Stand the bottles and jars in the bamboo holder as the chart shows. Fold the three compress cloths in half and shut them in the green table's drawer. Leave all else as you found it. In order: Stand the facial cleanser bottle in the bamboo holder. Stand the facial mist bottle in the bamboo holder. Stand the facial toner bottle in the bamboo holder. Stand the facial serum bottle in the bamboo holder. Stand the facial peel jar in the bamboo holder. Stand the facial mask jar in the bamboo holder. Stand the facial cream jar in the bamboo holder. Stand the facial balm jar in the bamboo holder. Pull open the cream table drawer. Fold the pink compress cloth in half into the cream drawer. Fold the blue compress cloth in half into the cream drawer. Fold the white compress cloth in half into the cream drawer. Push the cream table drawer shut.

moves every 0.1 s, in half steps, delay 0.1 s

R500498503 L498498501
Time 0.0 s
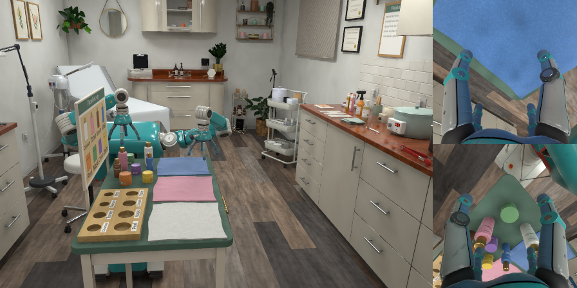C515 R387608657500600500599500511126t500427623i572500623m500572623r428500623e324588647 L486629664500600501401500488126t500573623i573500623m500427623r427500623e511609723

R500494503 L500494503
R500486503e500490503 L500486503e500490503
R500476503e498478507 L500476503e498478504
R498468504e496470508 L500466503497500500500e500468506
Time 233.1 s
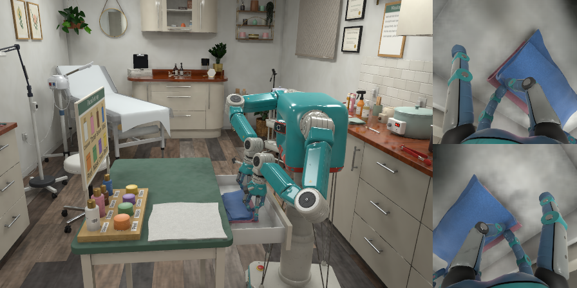C515 R536656620483599498598517511000t500492621i575500622m500505619r425500622e525569681 L542657567483598499402483490001t500510622i582500620m500495618r424500622e584619505

R513516503 L514516501
R507508502 L506508500
L503502500
hold
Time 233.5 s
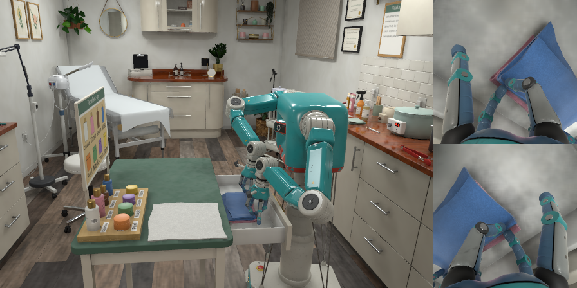C515 R539660621483599498598517511000t500492621i575500622m500505619r425500622e526572680 L544661567482598498402482490001t500510622i582500619m500495618r424500621e587620505

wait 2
Rt500518487m500478483 Lt500481487i504500498m500521484
R501496502500500497500t500502497i506500497m500495496r494500497 L502498499500500497500t500497496m500505496r494500497
Rt500472504i515500491m500528506r488500494 L502496499500500494500t500527504i509500494m500472507r486500492
R503496500500500494500t500454502i515500491m500549505r484500491 L502496499500498494500t500545502i512500491m500454506r484500490
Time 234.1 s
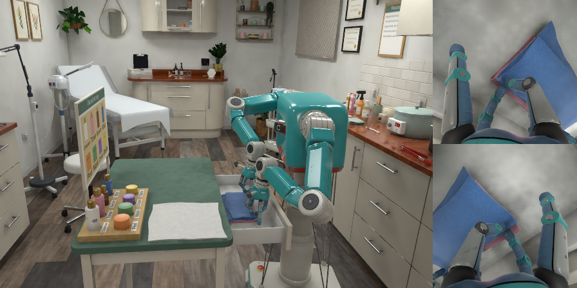C515 R539660621484599498598516511000t500492621i576500622m500505619r424500621e526572680 L545661567483599499402483490002t500510622i584500618m500495618r424500621e587620505

R503494500500500494500t500455502m500550504 L501494502500498494500t500544502m500446504r485500490e487496500
R501494502500500494500i510500493r490500492 L503494503500500494500i506500495m500464499r490500492e481490495
R504494502501500492500m500519497 L500492503500500494500t500510498i503500497m500483498e478488495
R504492502501498492500m500513497r495500496 L501492502501500492500e481488495
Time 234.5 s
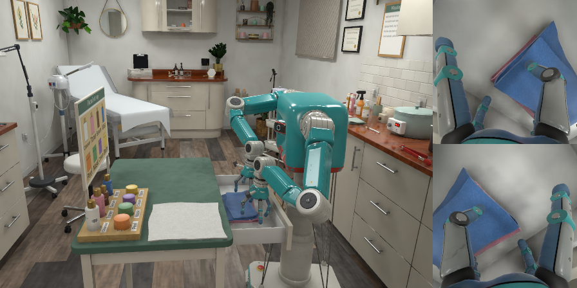C515 R539659621488599499599512511088t500446624i591500613m500548625r409500613e526571681 L545660567488599499401488489092t500554624i595500610m500448624r407500611e584618504

R503490500499498493500m500511498 L500492500501500492500e483492499
R501492502499498493500i501500499m500510498 L497492500502498493500i501500499r499500500e487496500
R501492502502498493500 L496492501500498494500e484494500
R497490500502498493500 L494492500500498494500e480488498
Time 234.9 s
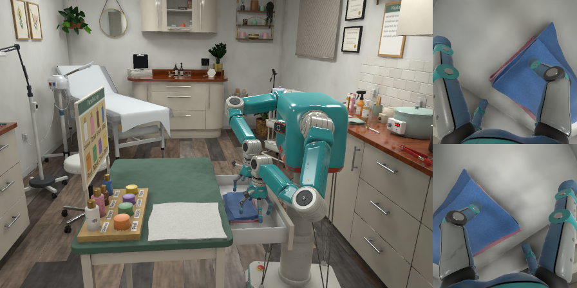C515 R539658621494600499599506512100t500443624i596500609m500557623r404500608e525571684 L544659568494600500401494488100t500556623i596500609m500444623r403500608e580616504

R496492498502500493500 L494492500500500494500e479484494
R494494500500500494500 L494494500500500494500e482486494
R494496500 L493496498e487492497
R493498501m500497501 L493498498500500497500e492496499
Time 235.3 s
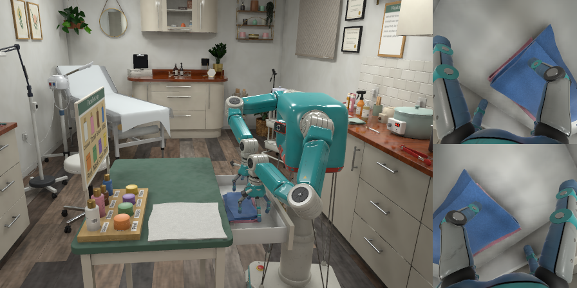C515 R538657621498600500599502513105t500443624i596500609m500562622r404500608e525571684 L543658567498600500401498488100t500556623i596500609m500444623r404500608e577614503

R492498499502500499500m500495501 L492498499
R492498499500500497500m500494501 L492498499
R493500498m500496501 L492498499502500499500
R492500499 L492498499
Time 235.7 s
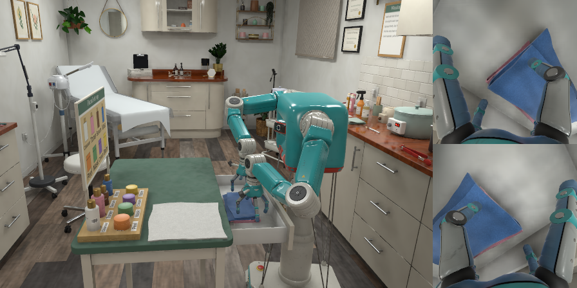C515 R536657621500600500599500513102t500443623i596500609m500559623r404500608e525572685 L541658567499600500401499488100t500556623i596500609m500444623r404500608e575613503

R493498498 L493498498
R494498500 L494500500
R496500498 L496502498
R497502500 L497502500
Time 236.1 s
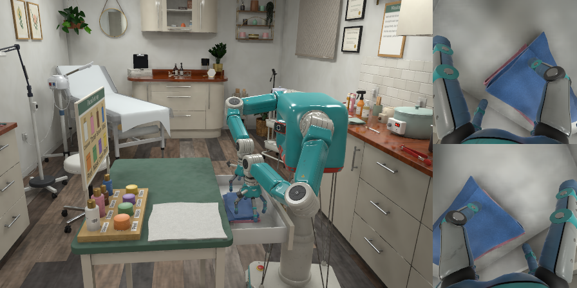C515 R534658621500600500599500513100t500443624i596500609m500557623r404500608e525572685 L540659567500600500401500488100t500556623i596500609m500444623r404500608e574613503

R497504500 L497502500
R497506500 L497504500
R497506500 L498506501
R500506500 L500506500
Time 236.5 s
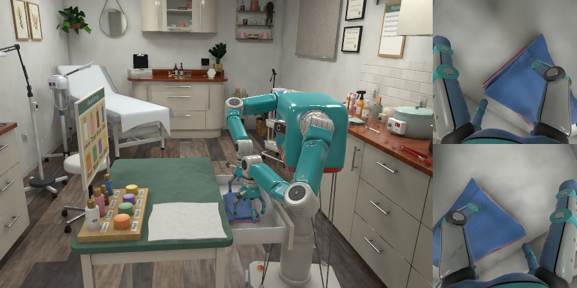C515 R533659621500600500599500513100t500443624i596500609m500557623r404500608e525573685 L538660567500600500401500488100t500556623i596500609m500444623r404500608e574613504

hold
L502500499
hold
hold
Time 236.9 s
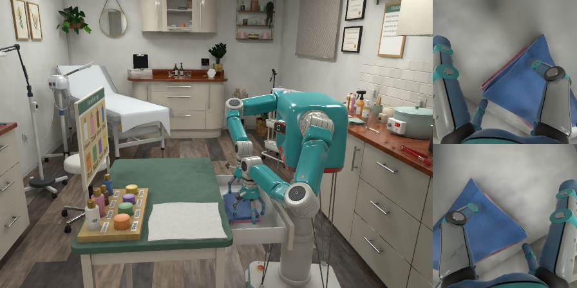C515 R533660621500600500599500513100t500443624i596500609m500557623r404500608e525574684 L538661567500600500401500488100t500556623i596500609m500444623r404500608e575614504

hold
L503498500
L508498501
R503498500 L510498502
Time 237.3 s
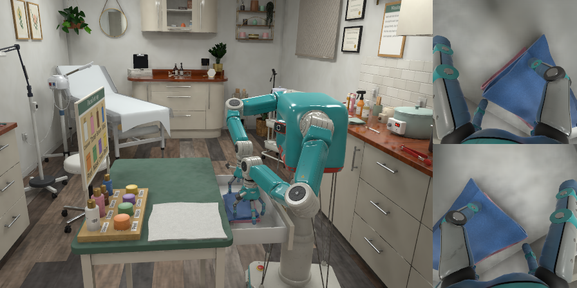C515 R533660621500600500599500513100t500443624i596500609m500557623r404500608e525574684 L539661567500600500401500488100t500556623i596500609m500444623r404500608e575614504

hold
R501500502
hold
L500500500
